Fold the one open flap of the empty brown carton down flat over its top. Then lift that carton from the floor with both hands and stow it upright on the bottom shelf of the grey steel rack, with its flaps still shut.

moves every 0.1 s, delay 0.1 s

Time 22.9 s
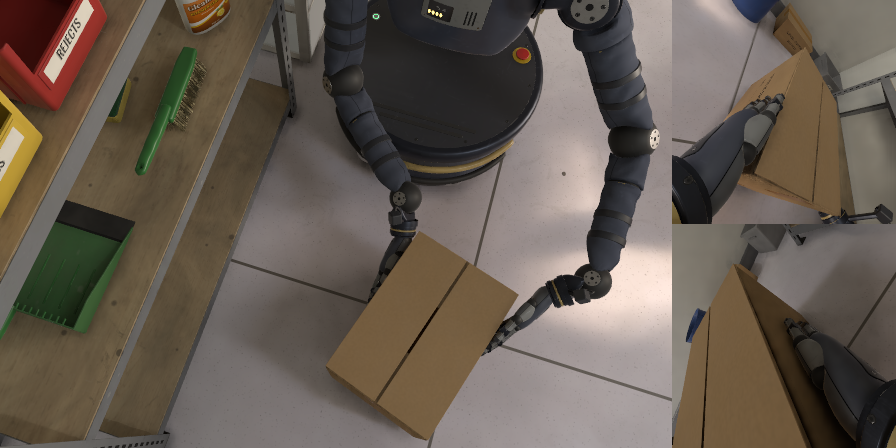C571 R543821320550524417420549466029t554605574i526644596m503653602r481645598l460621587e506789440 L579802311408516535525454585033t556396574i527353593m504342596r482351593l460377585e657769389

R495454515497505499500t502498503i501495505l501501498e493504514 L469460520503516505500i502502501m500510512r501510511l499500498
R488461520497507499500i502495505r502497503l501501497e494505518 L463467524503518505500i502503502m500511513r501511512l499500497
R485466522497507500500m502495506l501501497e494505519 L460472526502519505500i501504503m500513514r501512513l500502503
R487473519497505500500r502498502l500501497 L462478525503518505500i501505505m500514515r501511512l501502504
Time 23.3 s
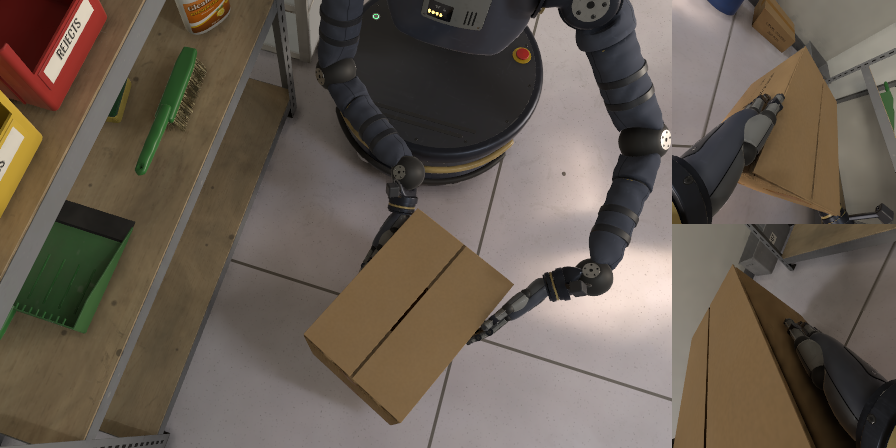C571 R535805329538523411416549476028t554604575i525643597m502653602r481644598l461621587e502791446 L570786316413516547536455582034t556396574i528353591m504341595r482351592l459376581e659764386

R492479513497503500500t503498502i502496505l500501496 L469484522504515505500i500505506m500514516r501511513l501501504
R500487504497500500500m502495505l499502495 L478491518504512505500i500505506m500515516r500512513l501500501
R506493497t503497502r501498502l499502495 Li499505507m500515517l501501501
Rt501498502l499501499 Lm500516518r501513514l501501502
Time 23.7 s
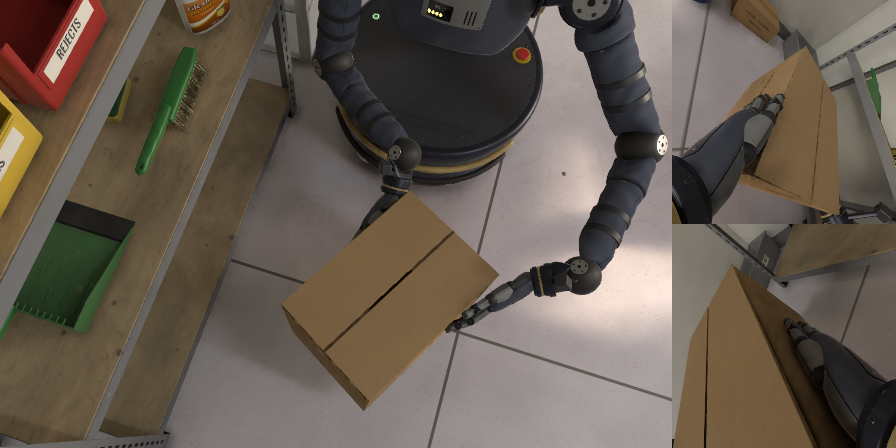C571 R529799336531522407414548483029t555604575i527643597m504653602r483644598l461622584e501792454 L563780320417515554543456579033t556396574i528355592m504342596r482352593l460376584e656763382

Rt503497502i501495505m501496505l500501501 Li499505507m500517518r501514514
Rm501496505 Lm500519519r501514515l500501502
R509495495499497500500t503498502r500498503l500499502 L488501513504509503500i499506507m501521520r501515515l500501501
R505494498499500500500t502498502i500496503m501497504 L482501514504512503500m501521520r501515515
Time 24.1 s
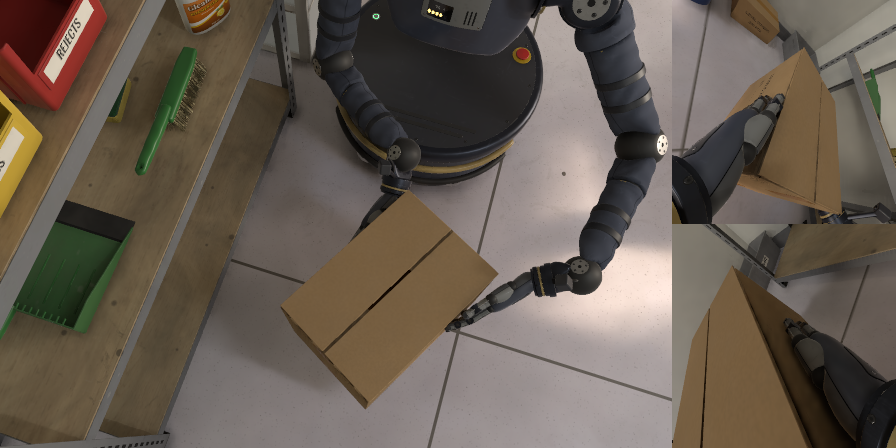C571 R529799336531521407414548483029t555604575i528643597m505653603r483644598l460624584e501792454 L563780320417516553543457579031t556396574i527356595m504344599r482354595l460377586e656763382

R499494502499503500500m501496504r499498502 L474501514505516504500i499506507l500499499
R492495507499507501500t503498501m501495505r499498502e505501504 L464501515506520505500m501521519
R488495510499509501500i500495505m501493506r499498502e505502506 L457500517506523504500i499506507m501521519r502514513
R485495513500510501500t503498501m501496503e506502508 L453500520505524504500i499506507
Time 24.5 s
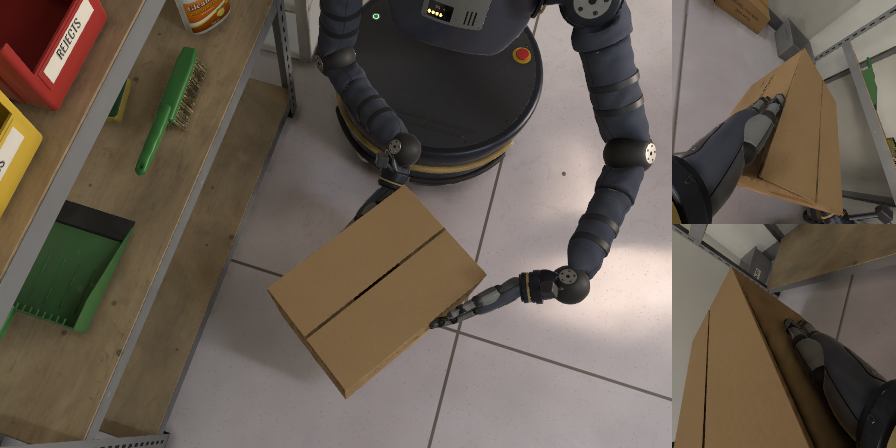C571 R523799341520522404413548493029t555604575i527643597m505653602r483645597l460623585e502793457 L556780320423515562551456574030t556396574i527357597m504345601r482355598l460377585e650763378

R482494514500511501500m501496504e507502508 L451500522505524504500m501521519
R480494515500512501500m501496505e505501509 L449500525506524503500i499505506m502521518r502513512
R478495516500511501500t502499502i499495505m501496505 L448500528506524503500m502521518
R475495519500511501500 L446500532506525503500i499504505r502512511
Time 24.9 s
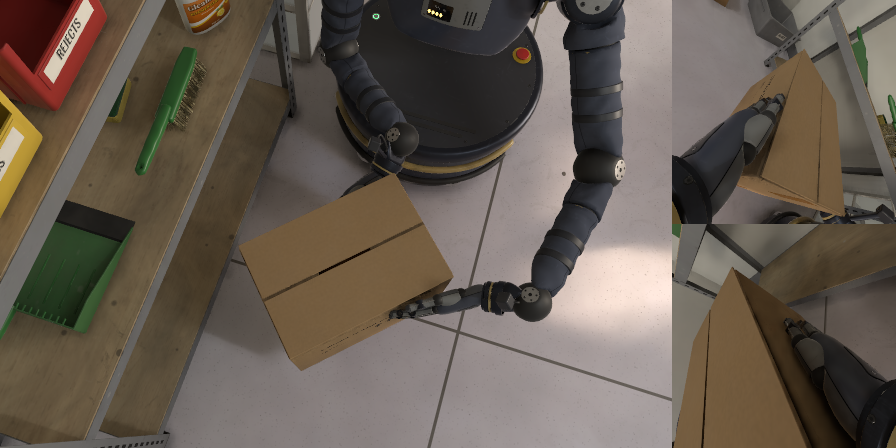C571 R512798351499523403413548512029t555604574i527643597m504653602r482645597l460623585e504794463 L540780323438514577565455561029t556396574i527357598m504346602r482356598l460377585e632762370

R473495521500511501500 L444500536507525503500i499504504
R471496523500511502500t503498502e496500515 L443499540507524502500i499505505
R470496525500510502500t504498502i500496506e491499516 L444499544506523502500i498506506
R469496526500509501500e490498519 L447499548506522502500i498504504m501521518r502511511
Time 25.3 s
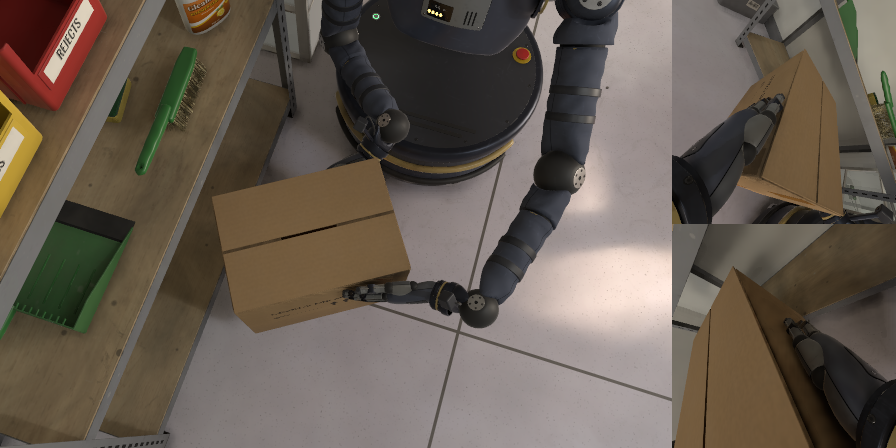C571 R498797365480524405417547530029t555604574i526643596m504654602r482645597l460623585e505794473 L520780332455512588577455546029t556396574i527357598m504346602r482356598l460377585e610757365

R470496528500508501500 L450499551506520502500
R470497529500506501500i501497503e495495528 L453498554506519501500i498503503r502511510e448484508
R470497530500505501500t504497502i501496504e501493533 L456498556506518501500e453483509
R471497531499504501500e505491536 L460498558505517501500m501522518e458486511
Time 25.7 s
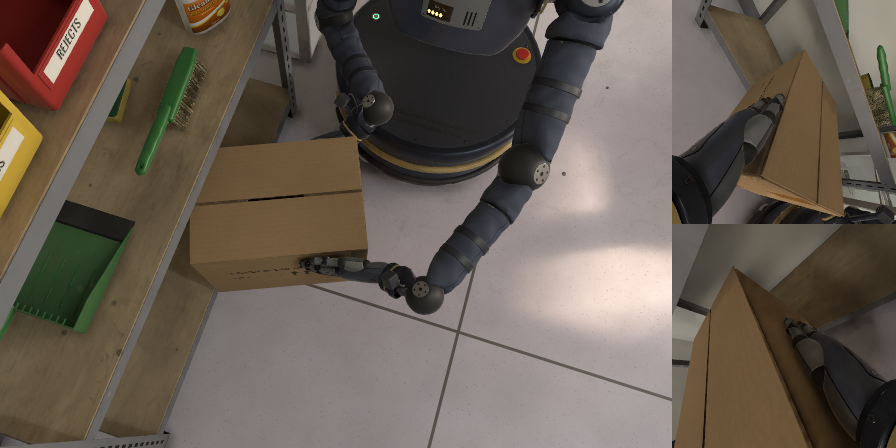C571 R484797381466525409423547542030t555604574i527644597m504654601r482645597l460623585e502792486 L500780346468512594583455534029t556396574i527357597m504346601r483356598l460377585e591752366

R471497532499503502500e508489538 L462498560505516501500e462490513
R472497533500501502500t503498502r500497504e510486539 L464497562506514501500e467493513
R472497534500500501500t502498502e513482540 L466496563506513501500e471494513
R473497535499499501500t503498502m502495506e515478541 L469497565506512500500r501510510e476497512
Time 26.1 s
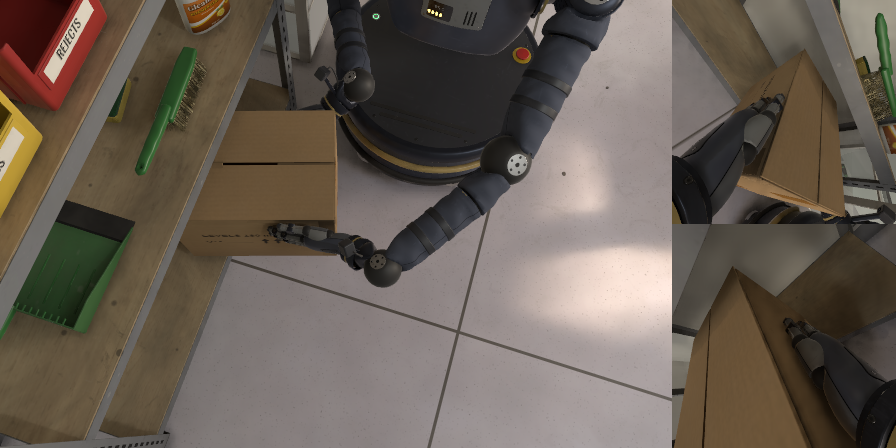C571 R472797400459525412426547548030t556604574i527644597m504654601r482645597l460623585e506787504 L485780363476512596585455527029t556396574i527357597m504347602r483356598l460377585e582748368

R473498535r500498502e516476539 L472497566i498502503m501522519e478501513
R474498532e514474535 L476499564e482507515
R476501527500495502500i500495505m502495505e512476528 L479501559506508501500r502510509e484510516
R482508516m502494505r501497503e512485516 L485508549506507501500i498502502r502510510
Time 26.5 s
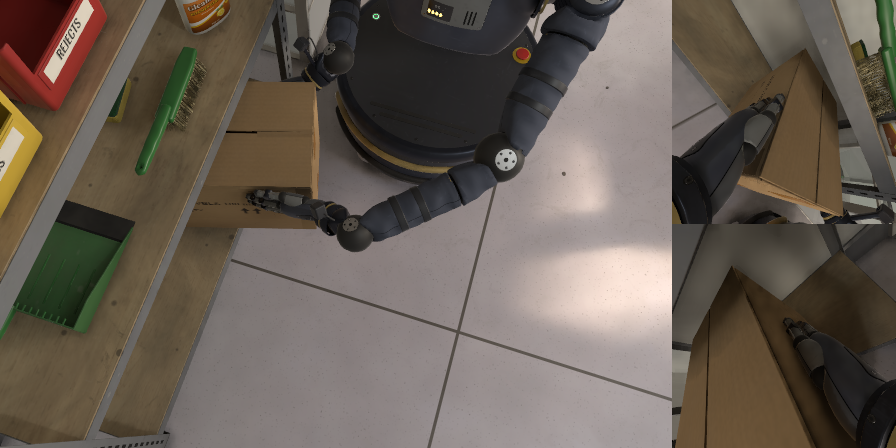C571 R461798418458525413427548549030t556604574i527644597m504654602r482645597l460623585e514775523 L474781381477512597586455526030t556396574i526356597m504346601r482356598l460377585e579749370

R489513506500495501500e513494504 L492514538506507500500i498503503
R495512497e511502497 L497514529
R499509493m501494506e507505494 L499510524i499502502
R501503490e501506494 Li499503502r502509509
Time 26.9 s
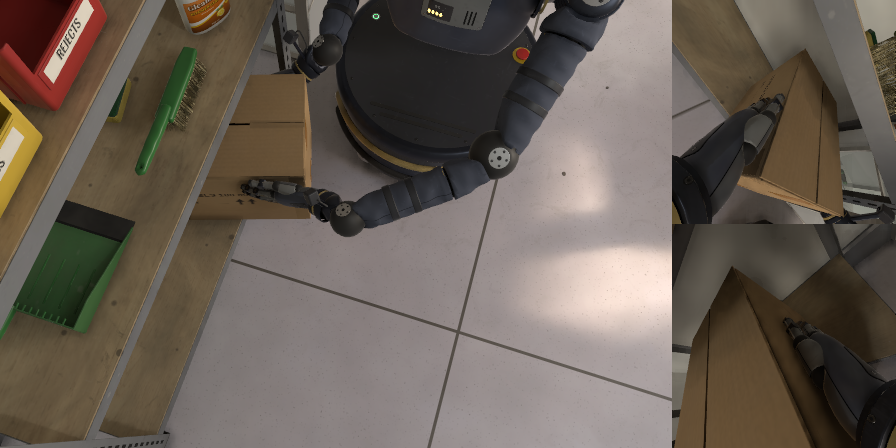C571 R457804424460525412426547547029t556604574i527643597m505653602r483645597l460623585e521769528 L471787388475512596585455528029t556396574i526357597m504346602r482356598l460377585e578753373

R501499489m500494507r500497503 Lr501509509
L501499520i499502502
Rt501498502m500494507 Li499503504
R501498490m500495505 L500499519506508500500r500508508
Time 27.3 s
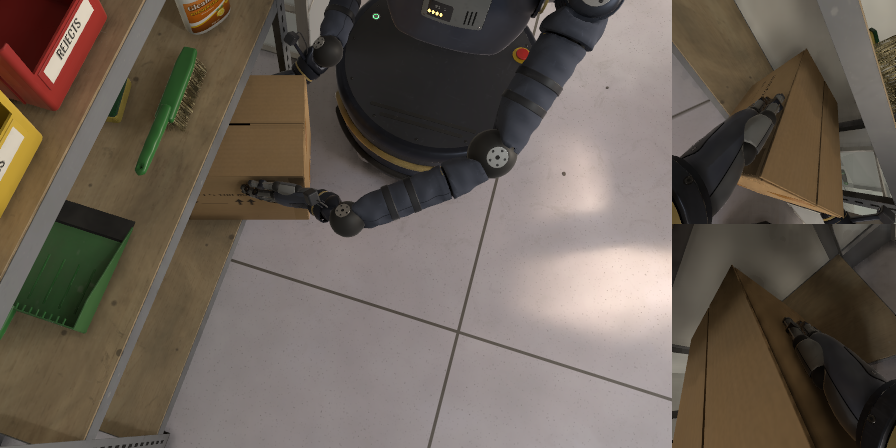C571 R457805425460525412425547548029t557604574i527643597m505653602r483644598l460623585e523770527 L470788388475512596585455528029t556396574i526357597m506346602r484356598l460377585e577753374

R500498497t501498502m499496505e501499501 L493498511506503500500i499502503m499523519r499508508
R501497505i499496504r499498503e509493505 L487498502506498501500i500501502
R503497510t501499502r499498503e513489507 L488498491505494501500i500499499m499519515
R504498511t501499501i499497504r499499502e515488507 L497499482504493500500i501498497m499515511r499500500
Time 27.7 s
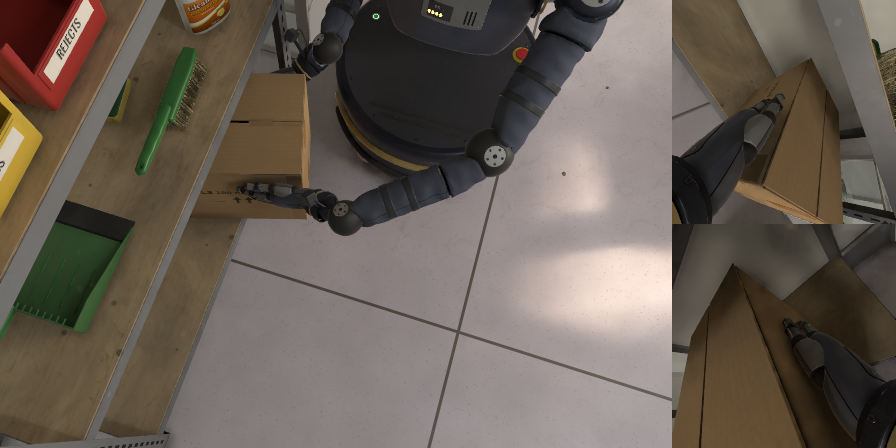C571 R457804427461525411425547546029t556603575i527642598m505652604r483643599l460623585e526768528 L466787386468510594583455533023t556396574i526358600m505358613r483363605l460377585e576754375

R505499508t499501499i499497504m499497503r500501498e514490504 L516499485503495500500i501500499m500504503r500494494
R506499505i500503498m500502497r500502497e512493502 L536499493501498500500i501501500m500489492r500492492
R504499502t499502498i500504496m500504495r500502497e507497501 L548499498i501497496m500483487
Re502499501 L550498500500500499500m500482484
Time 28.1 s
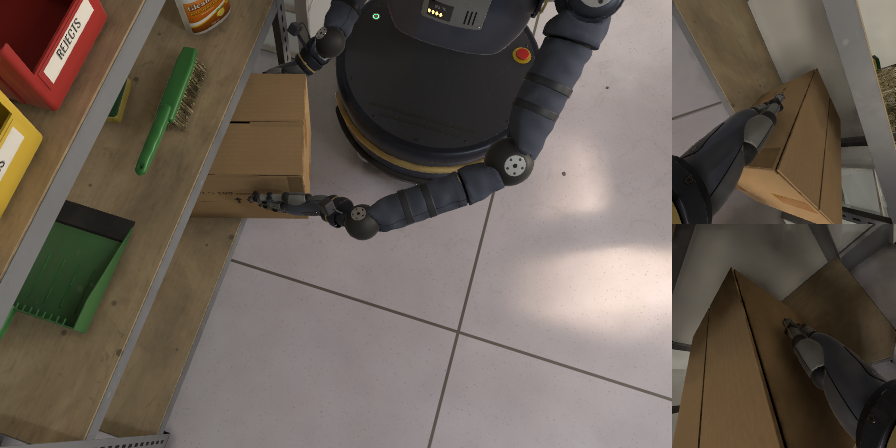C571 R459804430462524411424547545027t556603575i526641600m504650606r482644599l460623585e532764529 L475787382461508592580455538020t556396574i526362603m504361616r483357600l460377585e586756371

Ri500503496 L550499500500499499500m500490491
Rt499500500m500501499 L550499500m500494494
Rt501500500 L550500503499500500500
Rt499500500 L548499508498499499500e551494496
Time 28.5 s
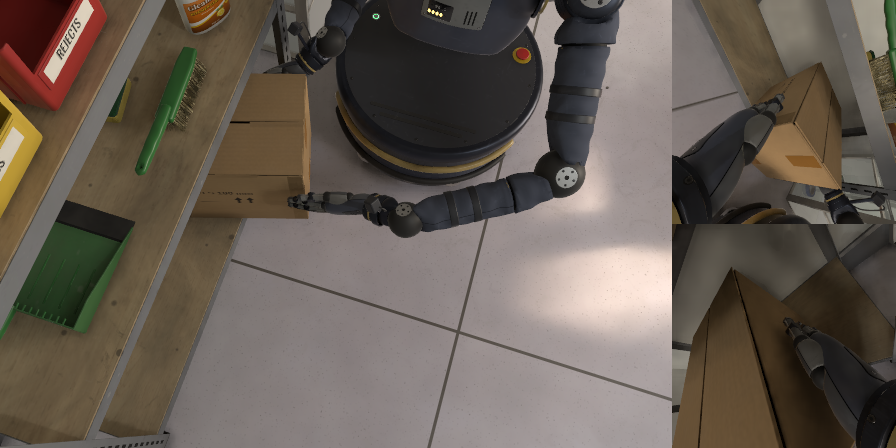C571 R459804430462524411424547545029t555604574i526643598m504653602r482644598l460623585e533764529 L497787382460509591579454540028t555396574i527360601m504347603r483355598l460377585e610757365

Ri500501498 L537502522497497498500e543489496
Rt499500500 L524504536496495497500e530485495
L510504542496495497500e511480490
L499504540496495497500e489468482
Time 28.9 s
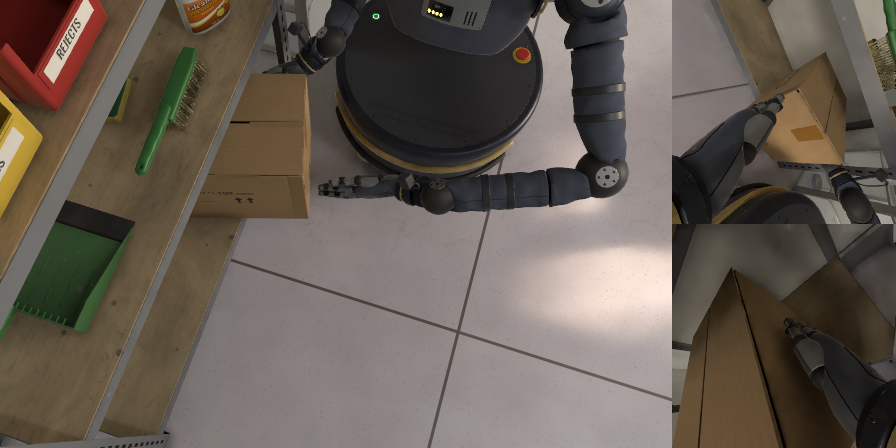C571 R459804430462524411424547545028t555604574i526642599m504653602r482644598l460623585e533764529 L511788392455516588575453547028t555396574i527360601m504347602r483355598l460377585e628753363

Ri501502497 L492503537497496498500
L494501529498497499500
L497502521498497499500
L498503516498497498500
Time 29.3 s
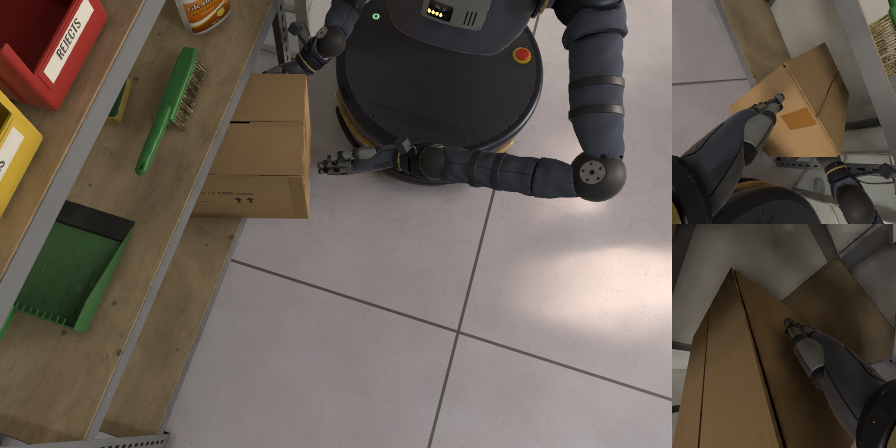C571 R459804430462524411424547545028t555604574i527641600m504653602r482644598l460623585e533764529 L509789406450520584571454553028t555396574i527360601m504347602r483355598l460377585e617733354

L498504516497497498500
L497504518497497498500e468482504
L495504523497497498500e468491507
L495504526498497498500e471498508
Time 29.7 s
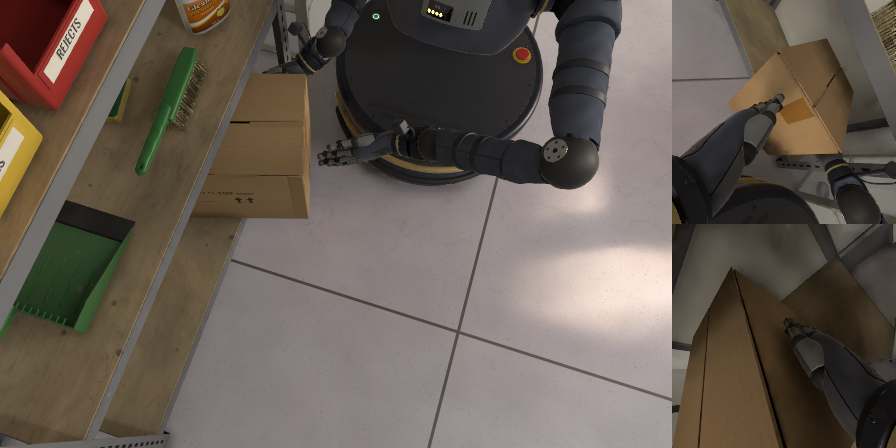C571 R459804430462524411424547545028t555604574i527641600m504653602r482644598l460623585e533764529 L507791414447525581567454558028t555396574i527360601m504347602r483355598l460377585e598717353

L497503518498498498500e481500506
Le494500502
hold
hold
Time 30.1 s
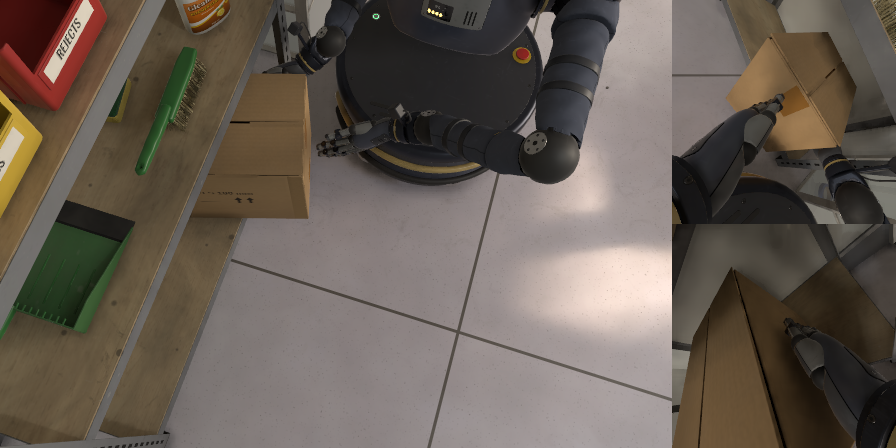C571 R459804430462524411424547545028t555604574i527641600m504653602r482644598l460623585e533764529 L506792420445528579565454561028t555396574i527360601m504347602r483355598l460377585e590716356

L491500498e501506500
L483500495e500510501
L475500492
L469499490
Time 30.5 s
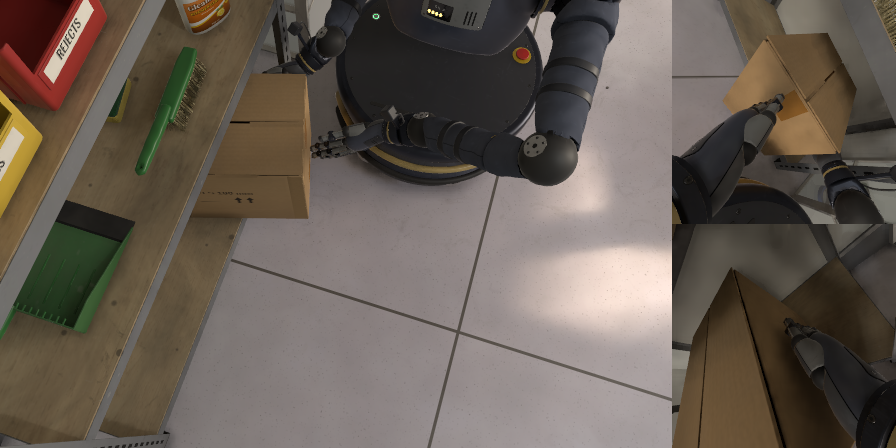C571 R459804430462524411424547545028t555604574i527641600m504653602r482644598l460623585e533764529 L501792418445527579565454561028t555396574i527360601m504347602r483355598l460377585e590719356

L463500489
L460500488i501497495
L458500487
L458499487i501496495
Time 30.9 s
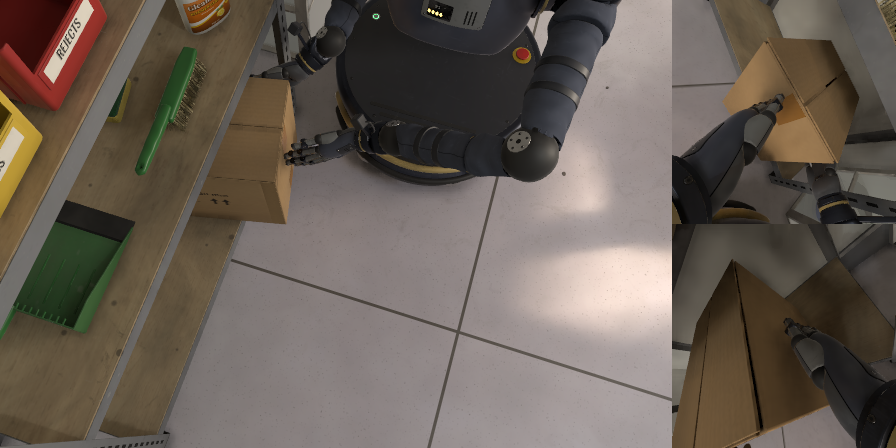C571 R459804430462524411424547545028t555604574i527641600m504653602r482644598l460623585e533764529 L485792414446527579565454560028t555396574i526359600m504347602r483355598l460377585e583721359

L459500487i501497494
L459500487i501497494
L458500487i501498495
L459500488i501498495
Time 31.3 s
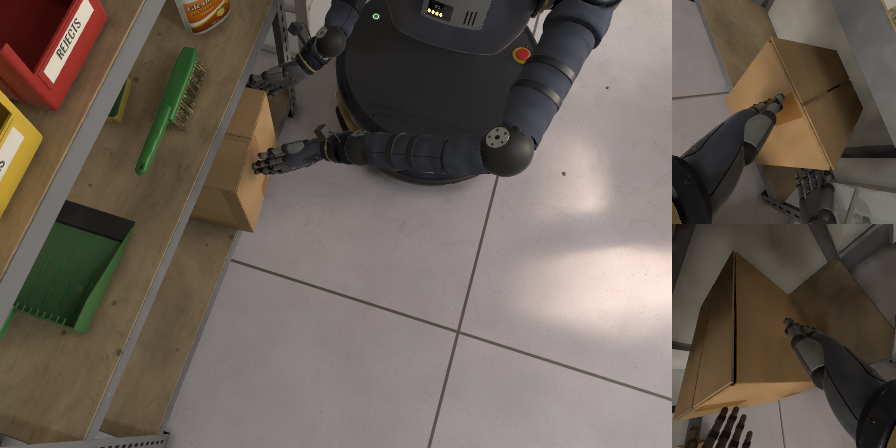C571 R459804430462525411424547545028t555604574i527641600m504653602r482644598l460623585e533764529 L467792408446527579565454560029t555396574i526357598m504347602r483355598l460377585e576727364

L467500490i501499496
L477500493i501498496
L488500496i501500499
Li501501501
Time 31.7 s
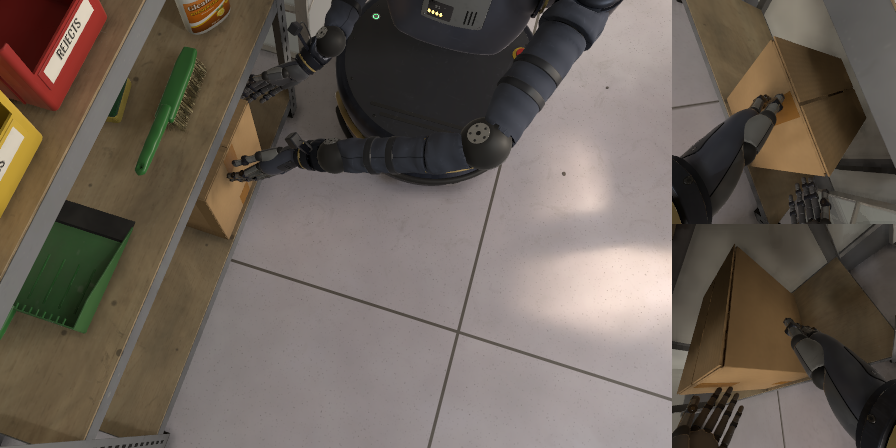C571 R459804430462524411424547545028t555604574i527641600m504653602r482644598l460623585e533764529 L455792405446527579565454560030t555396574i527355592m504346602r483355598l460377585e569734370

L500500499
Li501501502
R502500500 L502500499i501501503
R510502498500498497500 L513498497
R520503496501496493500 L527497493i500501502
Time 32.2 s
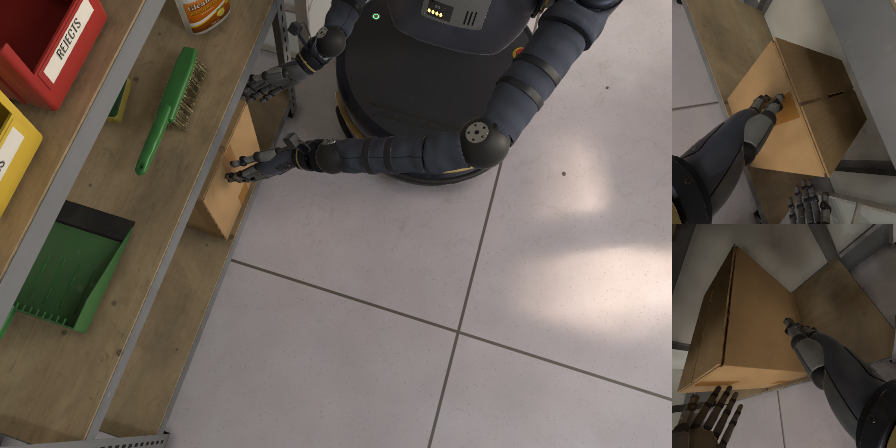C571 R459804430462524411424547545028t555604574i527641600m504653602r482644598l460623585e533764529 L454792404445528579565454561030t555396574i528356594m504346602r483355598l460377585e568734371

R529504495501495491500e496491509 L539495490i499501502
R534506494501495489500e495491509 L546495489
R536506493502494488500 L550494488
R536506493502493488500 L549494488
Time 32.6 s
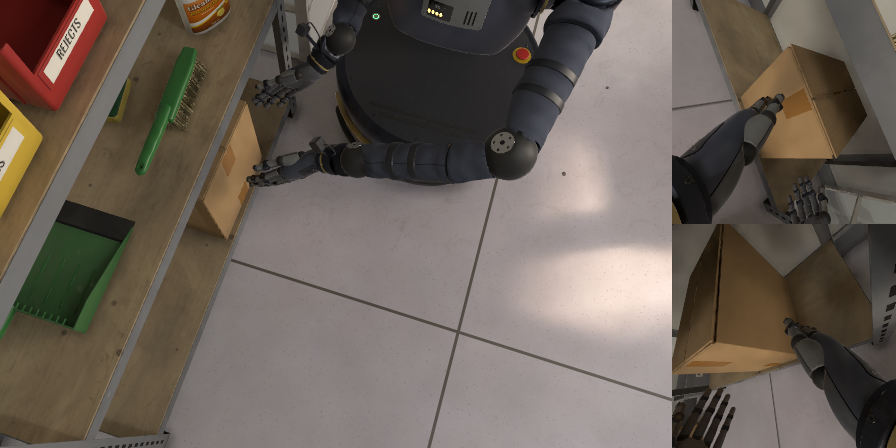C571 R471806428471529409428556541028t555604574i527641600m504653602r482644598l460623585e532761532 L470790400445528579565455561030t555396574i527357597m504346602r483355598l460377585e580728362

R530505495501494490500 L540495490
R522503497501496493500 L530497493
R512502498501498496500e495499502 L516498497
Re495500502 L505499499
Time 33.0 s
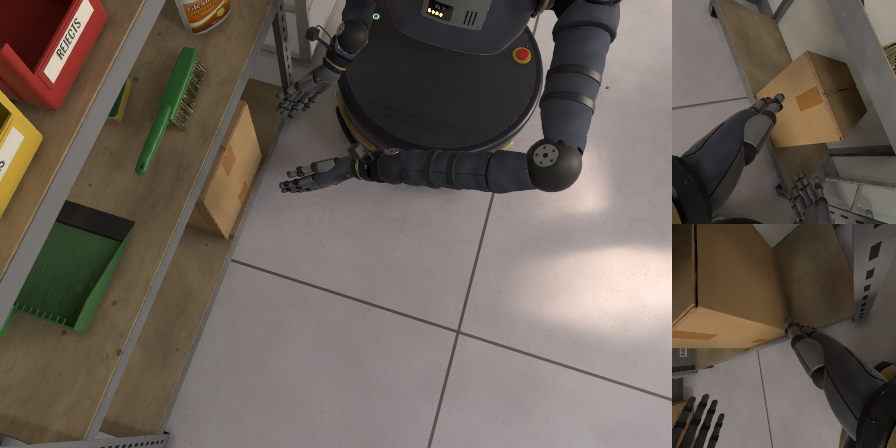C571 R484808425483535408434565537028t555604574i527641600m504653602r482644598l460623585e531759534 L487788396445528579565455561029t555396574i527357597m504346602r483355598l460377585e595725355

hold
hold
hold
hold
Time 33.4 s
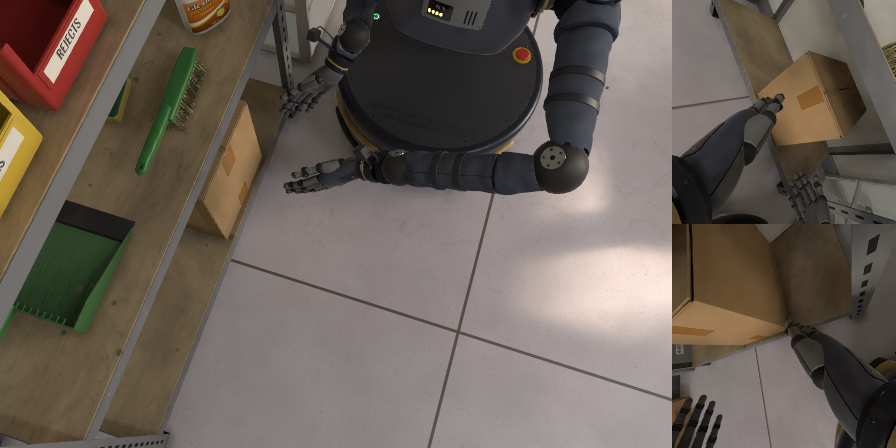C571 R485809425484535408434566537028t555604574i527641600m504653602r482644598l460623585e530759534 L488788396445528579565454561029t555396574i527357597m504346602r483355598l460377585e597725354

hold
hold
hold
hold
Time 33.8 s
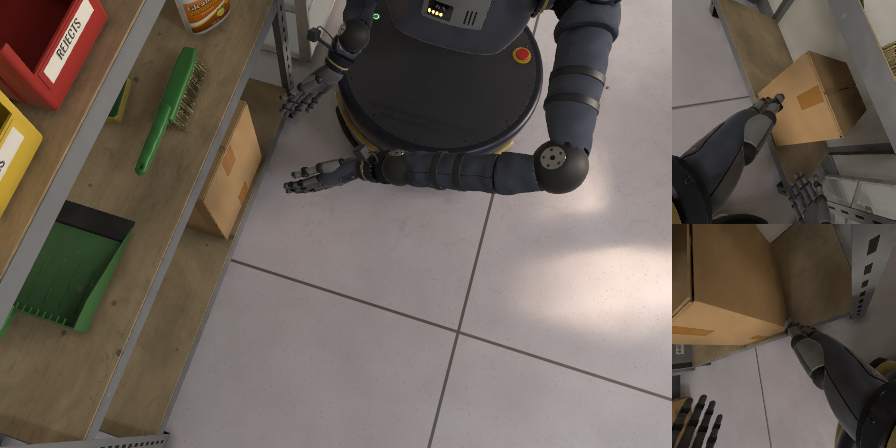C571 R485809425484535408434566537028t555604574i527641600m504653602r482644598l460623585e530759534 L488788396445528579565454561029t555396574i527357597m504346602r483355598l460377585e597725355

hold
hold
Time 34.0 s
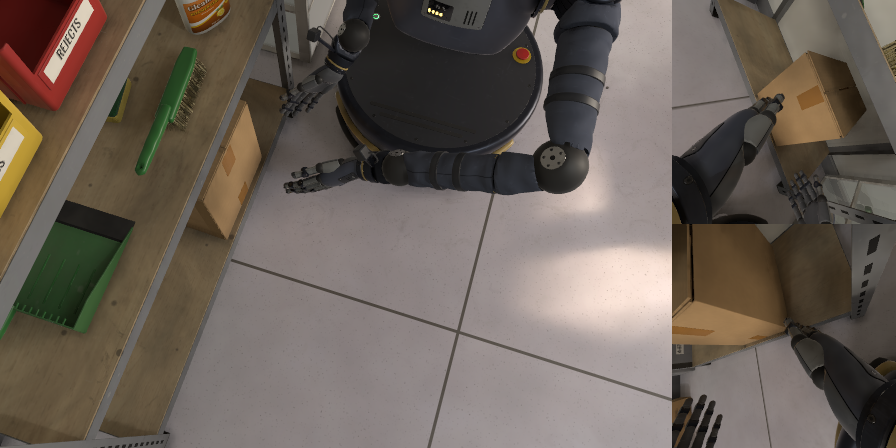C571 R485809425484535408434566537028t555604574i527641600m504653602r482644598l460623585e530759534 L488788396445528579565454561029t555396574i527357597m504346602r483355598l460377585e597725354

hold
hold
hold
hold
hold
hold
hold
hold
hold
hold
hold
hold
hold
hold
hold
hold
hold
hold
hold
hold
hold
hold
hold
hold
hold
hold
hold
hold
hold
hold
hold
hold
hold
hold
hold
hold
hold
hold
Ri500502497
hold
hold
hold
hold
Ri500502497
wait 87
Ri500502497
done
